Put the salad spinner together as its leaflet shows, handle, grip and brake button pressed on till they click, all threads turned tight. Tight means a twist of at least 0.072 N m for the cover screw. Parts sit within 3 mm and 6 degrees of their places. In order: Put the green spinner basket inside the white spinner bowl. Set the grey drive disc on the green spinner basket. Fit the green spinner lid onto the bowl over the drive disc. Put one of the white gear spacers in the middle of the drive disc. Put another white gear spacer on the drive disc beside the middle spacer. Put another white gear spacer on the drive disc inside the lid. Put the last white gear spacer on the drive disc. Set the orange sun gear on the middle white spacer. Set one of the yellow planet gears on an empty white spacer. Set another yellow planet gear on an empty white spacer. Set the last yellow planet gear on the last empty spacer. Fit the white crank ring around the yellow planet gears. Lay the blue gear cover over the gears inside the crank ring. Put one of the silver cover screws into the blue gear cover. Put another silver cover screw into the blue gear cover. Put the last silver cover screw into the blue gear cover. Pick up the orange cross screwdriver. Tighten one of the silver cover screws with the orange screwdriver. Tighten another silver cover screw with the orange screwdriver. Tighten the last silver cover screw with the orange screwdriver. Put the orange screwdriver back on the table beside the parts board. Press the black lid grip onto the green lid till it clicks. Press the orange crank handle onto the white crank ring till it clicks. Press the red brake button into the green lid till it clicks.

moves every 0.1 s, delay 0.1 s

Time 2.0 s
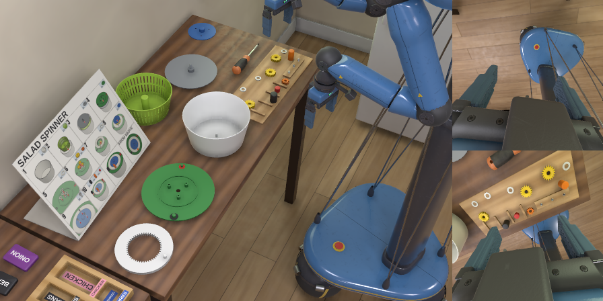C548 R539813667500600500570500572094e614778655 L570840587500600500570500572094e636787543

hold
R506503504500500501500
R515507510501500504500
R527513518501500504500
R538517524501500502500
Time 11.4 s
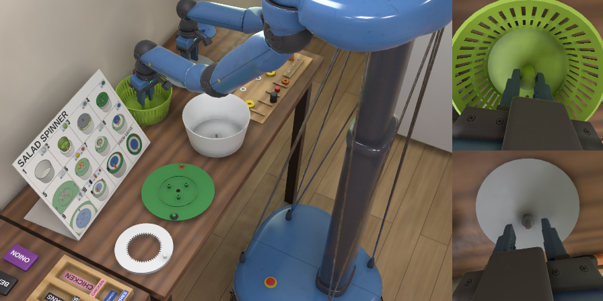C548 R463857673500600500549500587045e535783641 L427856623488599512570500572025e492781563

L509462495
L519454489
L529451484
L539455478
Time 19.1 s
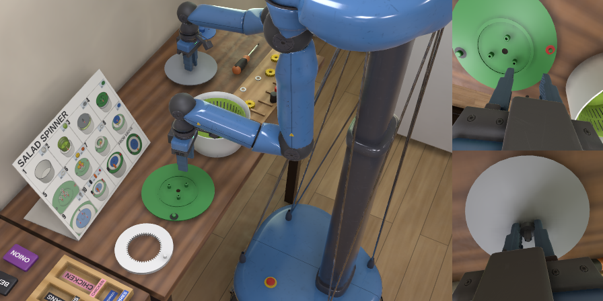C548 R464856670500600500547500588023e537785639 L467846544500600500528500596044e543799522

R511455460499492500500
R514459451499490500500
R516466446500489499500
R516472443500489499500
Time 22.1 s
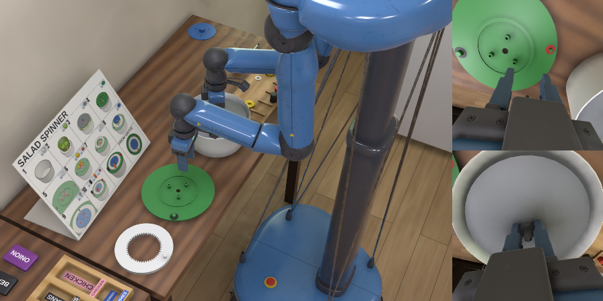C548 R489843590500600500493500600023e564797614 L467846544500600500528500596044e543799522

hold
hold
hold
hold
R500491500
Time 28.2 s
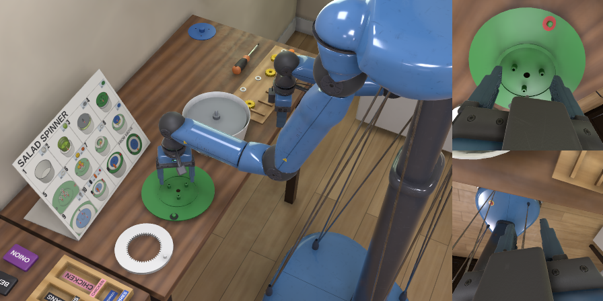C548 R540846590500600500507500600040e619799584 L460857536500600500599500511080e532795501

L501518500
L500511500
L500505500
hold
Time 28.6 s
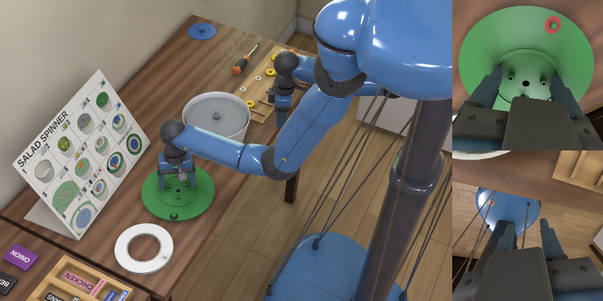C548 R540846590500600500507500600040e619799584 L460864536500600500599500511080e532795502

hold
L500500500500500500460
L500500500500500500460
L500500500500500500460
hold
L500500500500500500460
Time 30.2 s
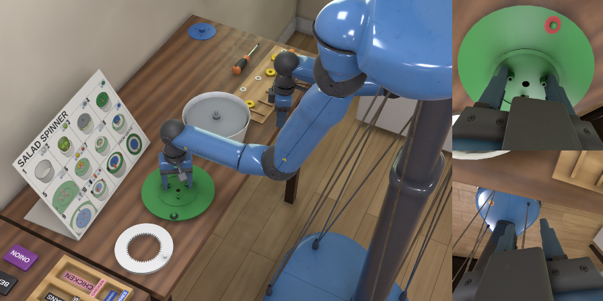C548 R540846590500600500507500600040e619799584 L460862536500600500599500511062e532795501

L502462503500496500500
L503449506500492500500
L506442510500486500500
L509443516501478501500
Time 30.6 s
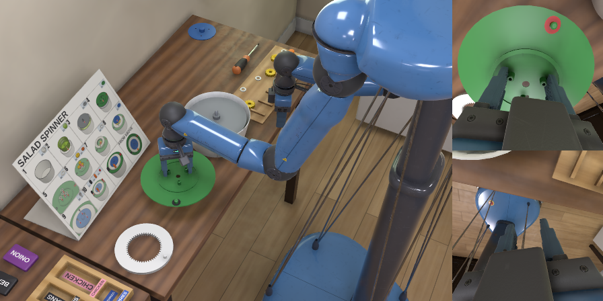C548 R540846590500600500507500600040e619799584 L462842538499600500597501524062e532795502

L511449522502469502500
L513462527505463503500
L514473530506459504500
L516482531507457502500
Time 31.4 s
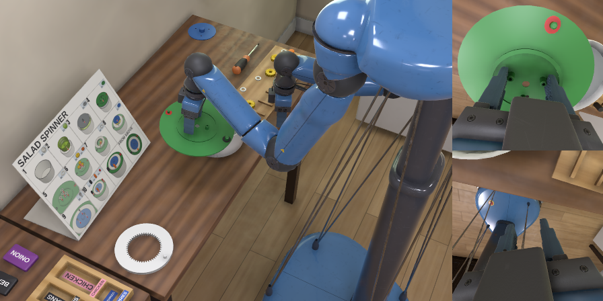C548 R540846590500600500507500600040e619799584 L474820563489599509512492599062e534794510

L516494530506456495500
L517496530505456494500
L517499530504457494500
L517505529502457493500
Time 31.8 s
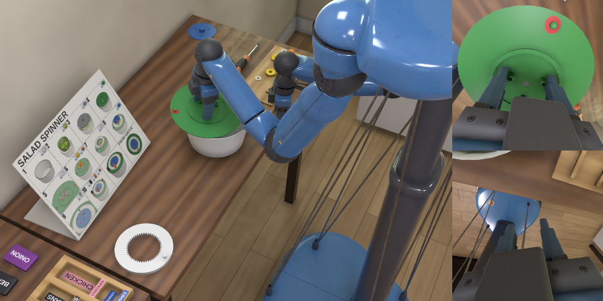C548 R540846590500600500507500600040e619799584 L481818577491599509448487584062e534793516

L517513527499458492500
L514525520496467492500
L510533512494479494500
L505525505496489496500
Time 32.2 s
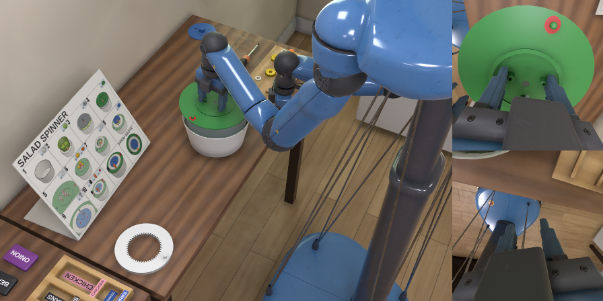C548 R540846590500600500507500600040e619799584 L487829586499600501413499549062e533790523

L501511501
hold
L501500499
hold
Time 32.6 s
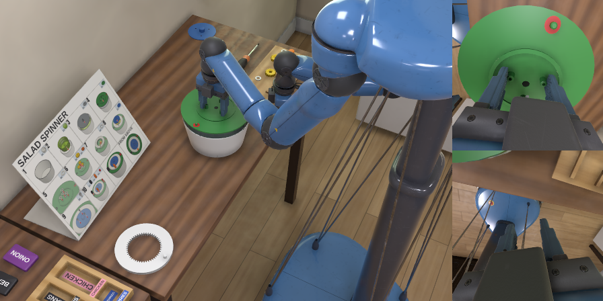C548 R540846590500600500507500600040e619799584 L487832587500600500411500546062e533790523

hold
L500502500
L500504500
L500507500
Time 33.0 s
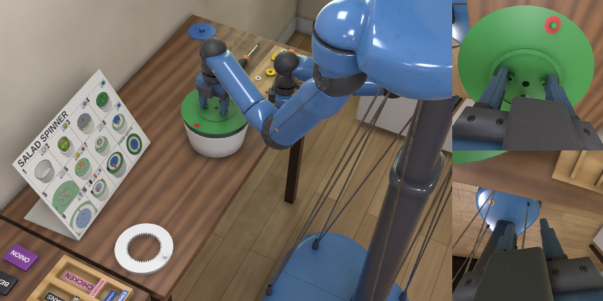C548 R540847590500600500507500600040e619799584 L487833587500600500411500546062e533790523

L500509500
L500511500
L500510500
L500505500
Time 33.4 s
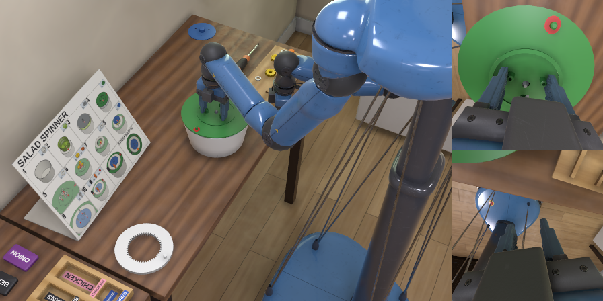C548 R540846590500600500507500600040e619799584 L487838587500600500411500546062e533790522

L501501500
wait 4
L500500500500500500510
hold
hold
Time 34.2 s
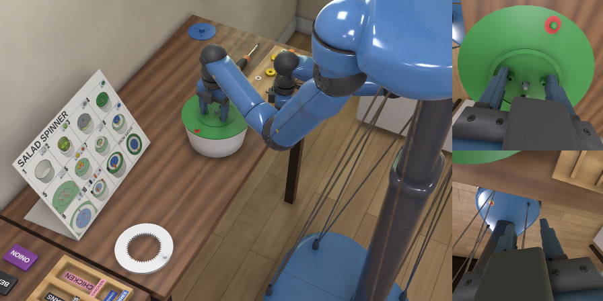C548 R540846590500600500507500600040e619799584 L487838587500600500411500546062e533790522

hold
hold
hold
R497494503500500500493 L500495499
R492484509 L500486499
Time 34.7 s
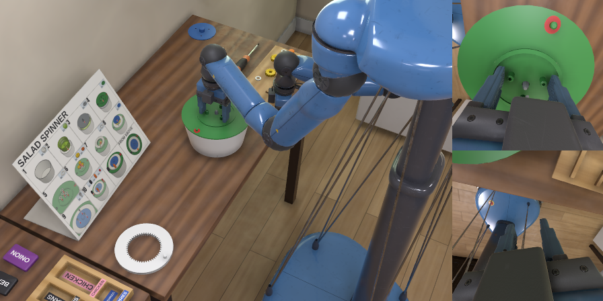C548 R540846590500600500507500600040e618799584 L487838587500600500411500546072e533790522

R483481521500501500500 L497482495500499500484
R471488535 L493483488500497500500
R463496545500501500500 L486490475500494500500
R460502549 L478499462500490500500
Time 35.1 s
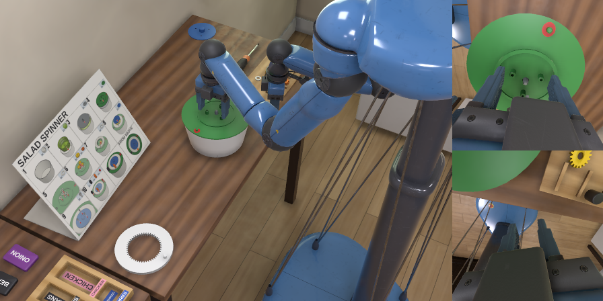C548 R533840599500600500508500600033e609800584 L486832584500600500410500545068e532790522

R460508549501501500500 L472506452500487500500
R460512548501502500500 L471509447500486500500
R463518545 L471511446499486500500
R467526541501501500500 L471511447499486500500
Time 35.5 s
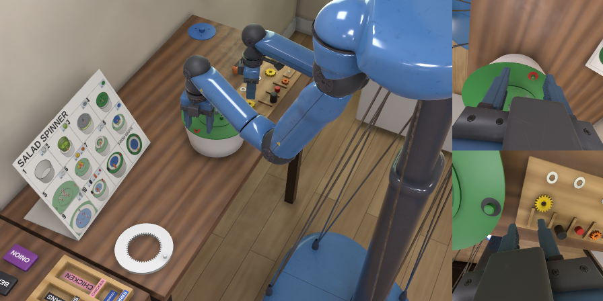C548 R512844623500600499511501599033e584796595 L473834561500600500403500525056e532794509

R474531531501501500500 L471511447500486500500
R485530518 L470511447500486501500
R494522507 L470512447499487501500
R498511501 L471512446499487500500
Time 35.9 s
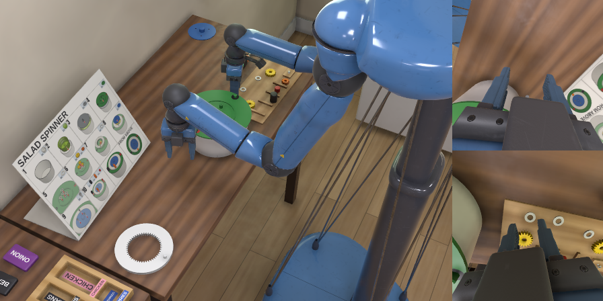C548 R503857634501600500512500599033e575792600 L461839538500600501400500504056e530795502

L471511446499486500500
L470511447500486501500
R501500500 L470512447500486501500
L470512447499486500500
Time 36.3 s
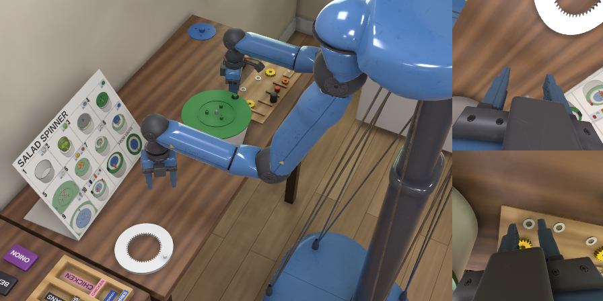C548 R503858634500600500511500599033e575792600 L448844514500600501401500483056e525794496

L470512447499486500500
L469512448499486501500
L470513448500487501500
L472513450500487501500
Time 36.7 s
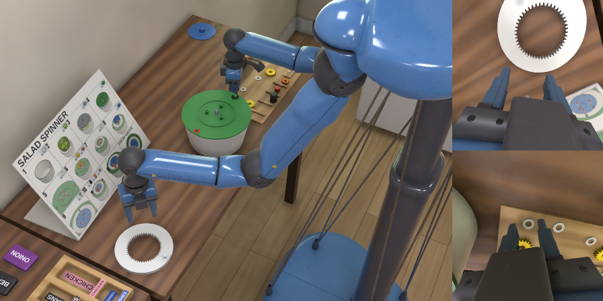C548 R503858634500600500511500599033e575792600 L435850491500600500407500462056e514789489

L476513458499489500500
L482512470499492500500
L489509482500495501500
hold
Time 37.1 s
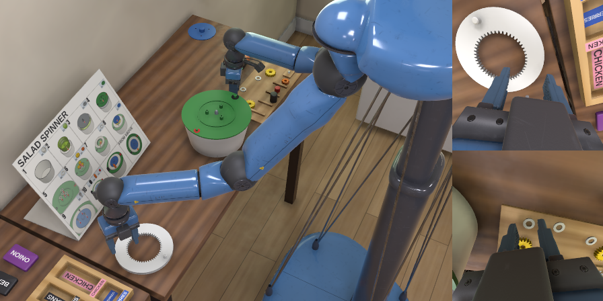C548 R503858634500600500511500599033e575792600 L427856474501600500414501449056e504783483

hold
hold
L500499500
R500505500
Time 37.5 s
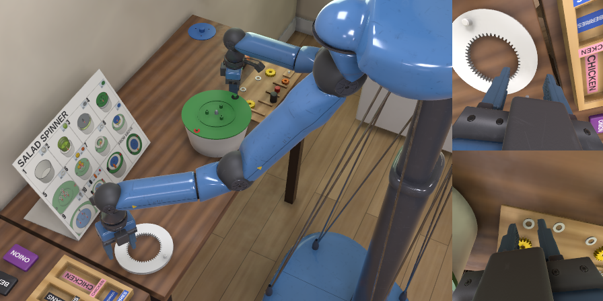C548 R503858634500600500511500599033e575792600 L426856473500600500414500448056e504783483

R499514500
R500517501
R500514501
R500508500
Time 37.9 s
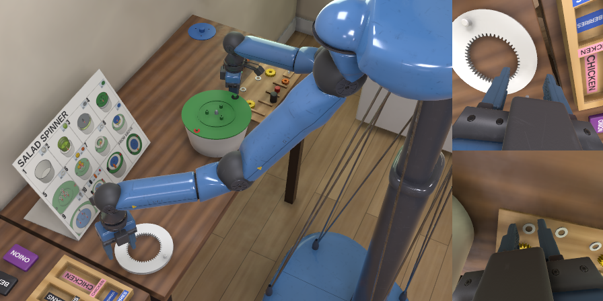C548 R503863634500600500511500599033e574792601 L426856473500600500414500448056e504783483

hold
hold
R501500500500500500467
hold
hold
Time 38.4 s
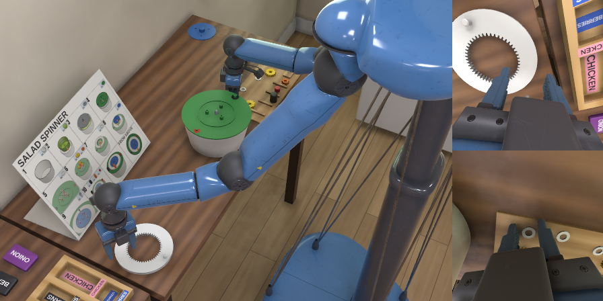C548 R503865634500600500511500599033e574792601 L426856473500600500414500448056e504783483

hold
hold
hold
hold
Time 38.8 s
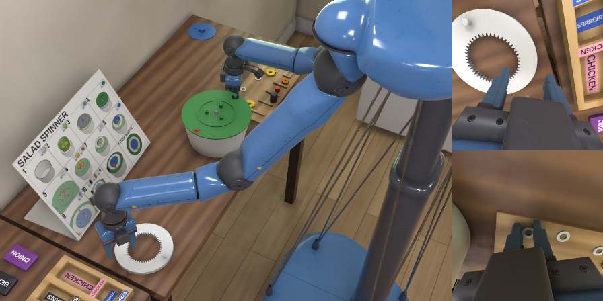C548 R503865634500600500511500599020e574792601 L426856473500600500414500448056e504783483

hold
R500487500
R500472499
R498458495
R496449489
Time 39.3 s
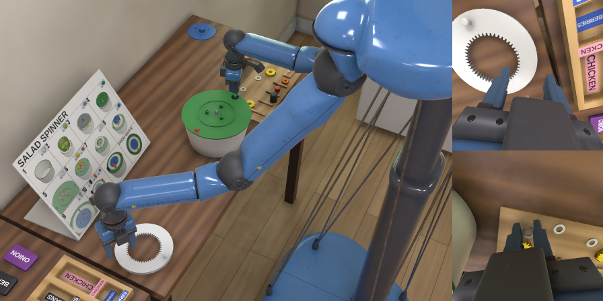C548 R503857634500600500512500599020e575792600 L426856473500600500414500448056e504783483

R492447479499498500500
R488450469499497500500
R484459459500496499500
R481468451500496499500
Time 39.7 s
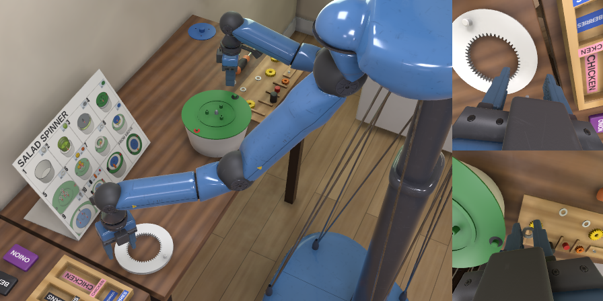C548 R498833621500600500508500600020e572792596 L426856473500600500414500448056e504783483

R479476446500495500500
R479483445499495501500
R482495450499496500500
R485506458499497500500
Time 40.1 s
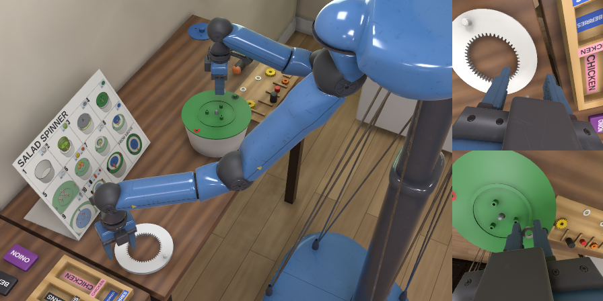C548 R490826598500600500501500600020e566789589 L426856473500600500414500448056e504783483

R490516473499498500500
R496521488
R499515497
hold
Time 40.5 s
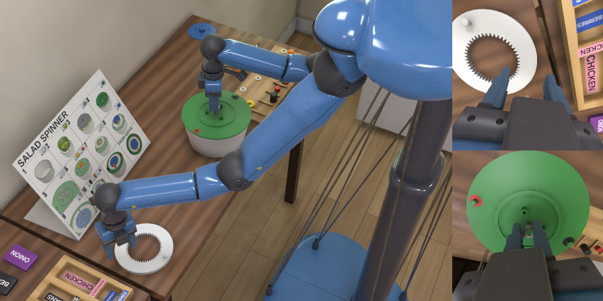C548 R487833590500600500499500600020e565789587 L426856473500600500414500448056e504783483

hold
hold
hold
hold
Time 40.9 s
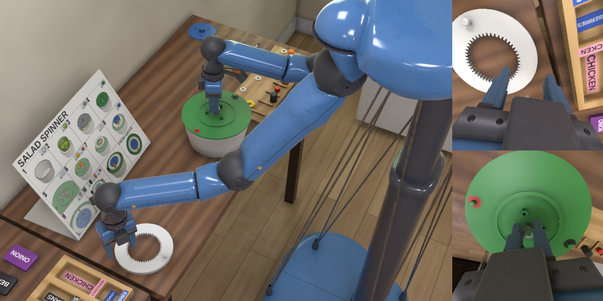C548 R487834590500600499499501600020e565789587 L426856473500600500414500448056e504783483

R500502500501499500500
R501505500
R501510499
R500514500
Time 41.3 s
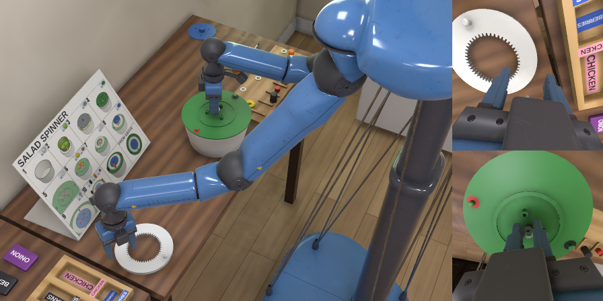C548 R487836590500600500498500600020e566789586 L426856473500600500414500448056e504783483

R500510500
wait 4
R501500500500500500510
R500500500500500500507
hold
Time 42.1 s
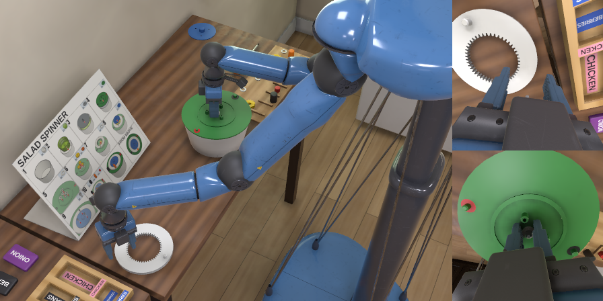C548 R487839590500600500498500600020e566790586 L426856473500600500414500448056e504783483

R500499500
hold
hold
R500498500
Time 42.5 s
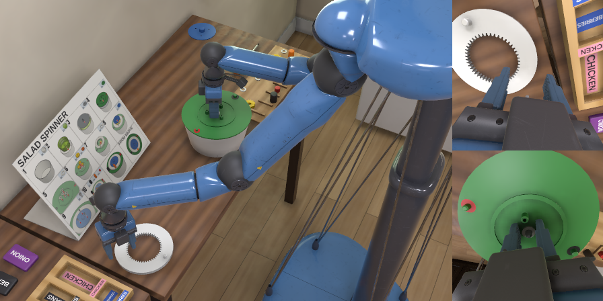C548 R487839590500600500498500600027e566790586 L426856473500600500414500448056e504783483

R500491500
R501482501500500500506
R504475508
R508474518
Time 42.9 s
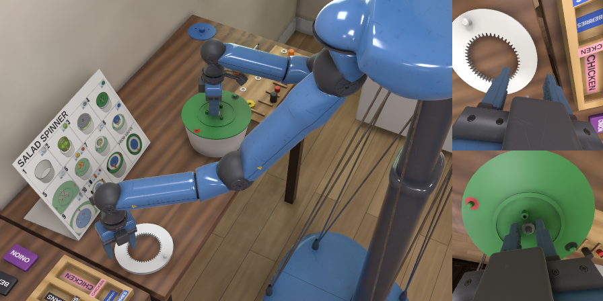C548 R487833591500600500498500600027e566789587 L426856473500600500414500448056e504783483

R515484533
R521497546
R524507553
R524514553
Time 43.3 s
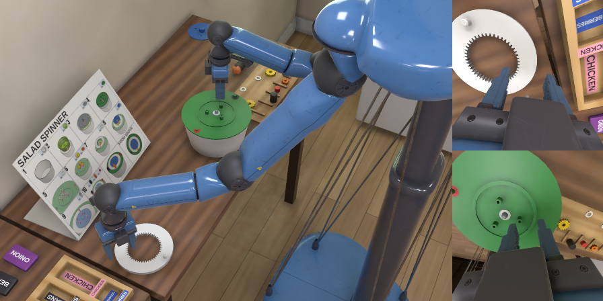C548 R494828607500600500498500600033e571791593 L426856473500600500414500448056e504783483

R523519552
R522523550
R521527548
R521531546
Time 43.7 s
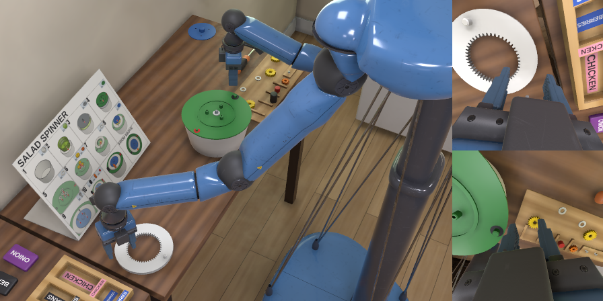C548 R504837630500600500498500600033e576793599 L426856473500600500414500448056e504783483

R518536540
R515539533
R509535521
R504528510
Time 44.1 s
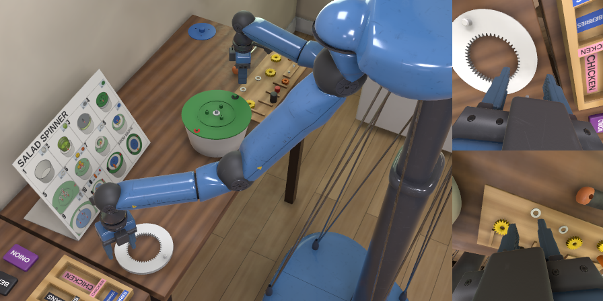C548 R511851645500600500498500600033e578793603 L426856473500600500414500448056e504783483

R501515503
R500504500
hold
hold
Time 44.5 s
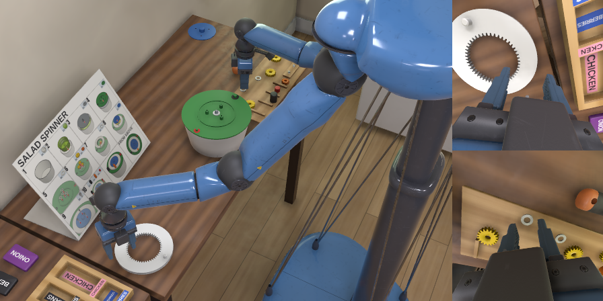C548 R512859648500600500498500600033e578793604 L426856473500600500414500448056e504783483

R500508500
R500517500
R500516500
R500510500
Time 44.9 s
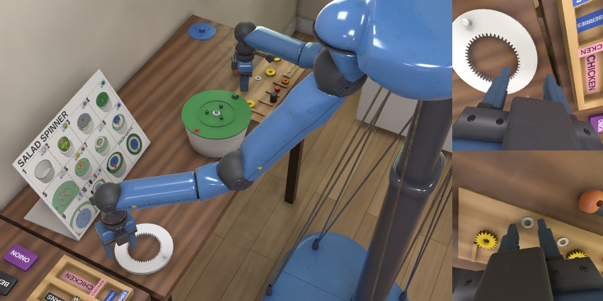C548 R512864647500600500498500600033e578792604 L426856473500600500414500448056e504783483

R500504500
hold
R500500500500500500467
hold
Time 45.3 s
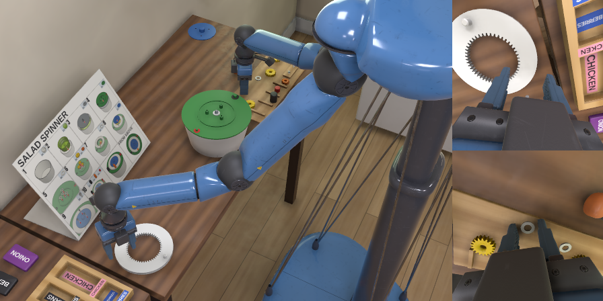C548 R512865647500600500498500600033e577792604 L426856473500600500414500448056e504783483

hold
hold
hold
hold
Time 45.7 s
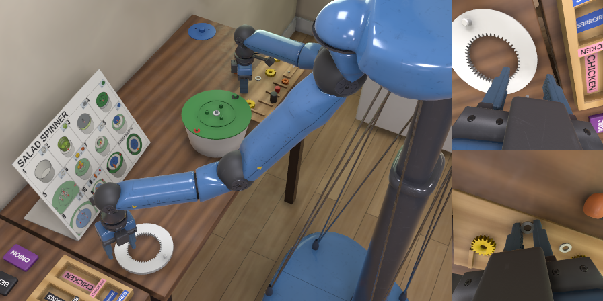C548 R511865647500600500498500600020e577792604 L426856473500600500414500448056e504783483

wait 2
R501497500
R500491499
R497478495
R494465489
R489457478
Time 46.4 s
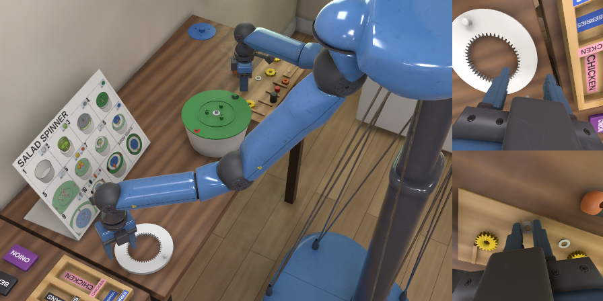C548 R511858646500600500498500600020e578793603 L426856473500600500414500448056e504783483

R483455466
R478458457
R475463453
R473469450
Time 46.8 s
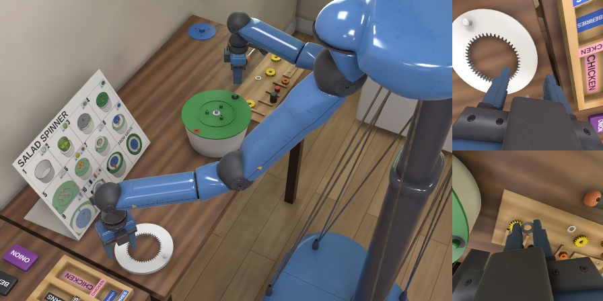C548 R503840631500600501498499600020e575792598 L426856473500600500414500448056e504783483

R472473448
R472477446
R472482446
R474492449
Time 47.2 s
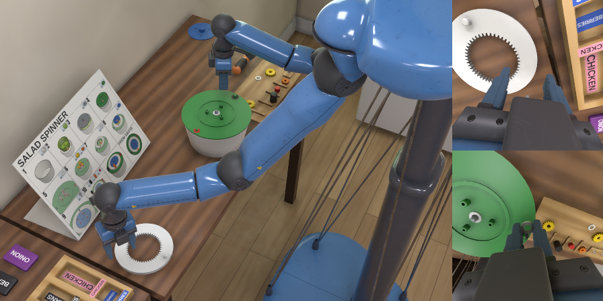C548 R492829610500600501498499600020e568790593 L426856473500600500414500448056e504783483

R476501454
R483512468
R491520484
R498515495
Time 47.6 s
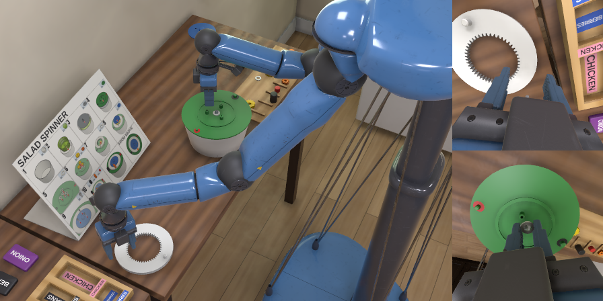C548 R482831590501600501498499600020e561787587 L426856473500600500414500448056e504783483

hold
R501500501
hold
hold
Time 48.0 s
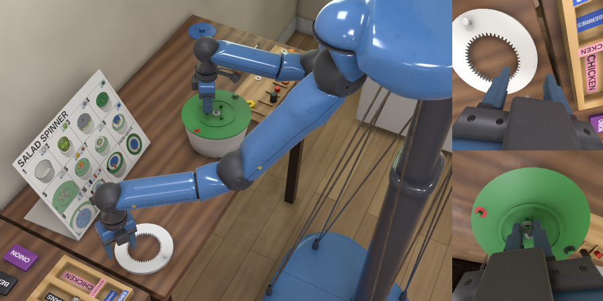C548 R482833590500600500498500600020e561787586 L426856473500600500414500448056e504783483

R500502500
R500505500
R500510500
R500514500
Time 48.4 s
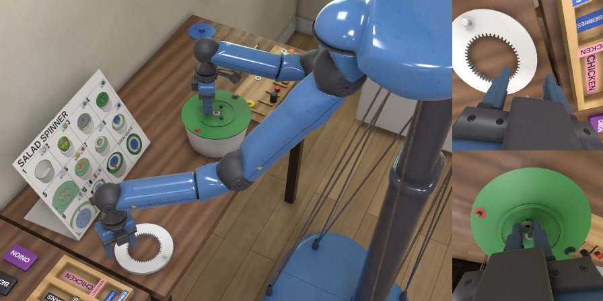C548 R482835590500600500498500600020e561787586 L426856473500600500414500448056e504783483

R500510500
R500503500
hold
hold
hold
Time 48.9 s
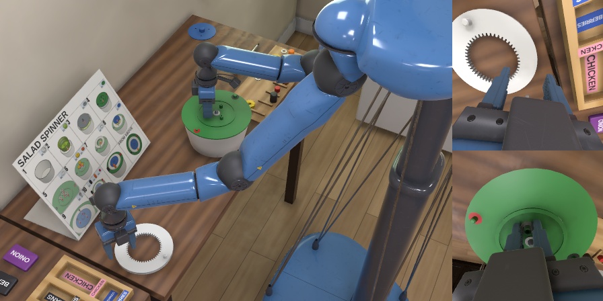C548 R482839590500600500498500600020e561787586 L426856473500600500414500448056e504783483

R500500500500500500510
R500500500500500500507
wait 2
R501498500
R501490500
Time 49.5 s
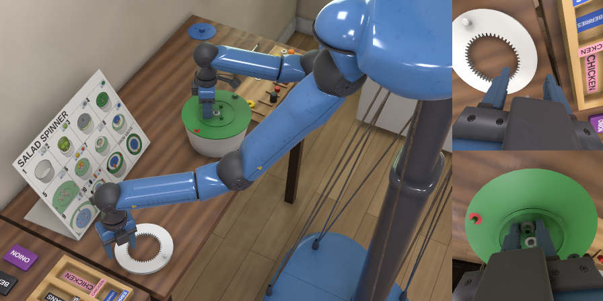C548 R482839590500600500498500600027e561787586 L426856473500600500414500448056e504783483

R501482502500500500506
R505476509500499500500
R512477519500497500500
R520487534500495500500
